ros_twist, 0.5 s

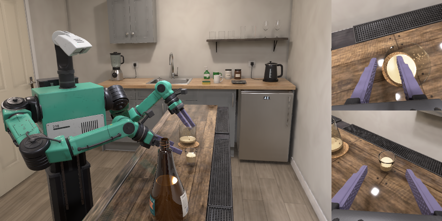R 371 299 1053, 23 84 -50, 96 -27 0, 80. L 202 516 1053, 52 34 -79, 56 -83 1, 40. Camera 1228 -300 1470, -81 53 -25, 55 83 -3

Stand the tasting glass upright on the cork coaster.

right_twist: {linear: {x: 0.000, y: 0.001, z: 0.000}, angular: {x: 0.00, y: 0.00, z: 0.00}}
right_gripper: {position: 0.080}
left_twist: {linear: {x: -0.023, y: -0.016, z: 0.053}, angular: {x: 0.00, y: 0.00, z: 0.00}}
left_gripper: {position: 0.040}
